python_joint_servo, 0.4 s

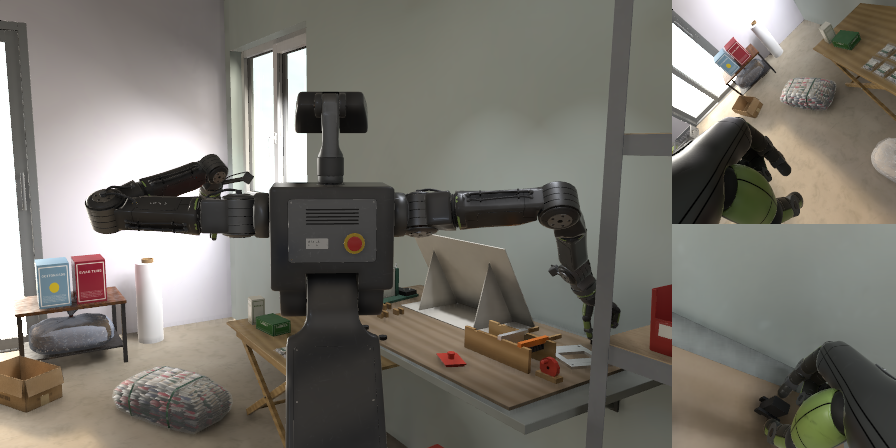R joints 68 112 -113 86 51 -29 86, 162 -755 45, 1 0 -100, 26 -97 0, 14, tips 15 26 124, 15 66 125, 6 44 75, -10 40 66, -22 39 59. L joints 86 88 -56 144 78 -97 71, 328 327 310, 0 1 -100, -94 -34 -1, 9, tips 15 -29 124, 15 -64 125, 7 -44 74, -10 -40 66, -22 -39 60. Torso joints 423. Base. Camera -1331 65 571, 99 -6 -14, -6 -100 0
right.servo_j([1.184, 1.954, -1.964, 1.504, 0.885, -0.514, 1.499])
right.gripper.move(0.014)
right.move_thumb(0.015, 0.026, 0.124)
right.move_index(0.015, 0.066, 0.125)
right.move_middle(0.006, 0.044, 0.075)
right.move_ring(-0.010, 0.040, 0.066)
right.move_little(-0.022, 0.039, 0.059)
left.servo_j([1.499, 1.541, -0.986, 2.510, 1.354, -1.693, 1.236])
left.gripper.move(0.009)
left.move_thumb(0.015, -0.029, 0.124)
left.move_index(0.015, -0.064, 0.125)
left.move_middle(0.007, -0.044, 0.074)
left.move_ring(-0.010, -0.040, 0.066)
left.move_little(-0.022, -0.039, 0.060)
torso.move(0.423)
base.move(0.000, 0.000, 0.000)

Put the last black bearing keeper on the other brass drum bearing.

right.servo_j([1.184, 1.954, -1.964, 1.503, 0.886, -0.513, 1.497])
right.gripper.move(0.006)
right.move_thumb(0.015, 0.032, 0.124)
right.move_index(0.015, 0.060, 0.125)
right.move_little(-0.021, 0.039, 0.059)
left.move_thumb(0.015, -0.030, 0.124)
left.move_little(-0.022, -0.040, 0.059)
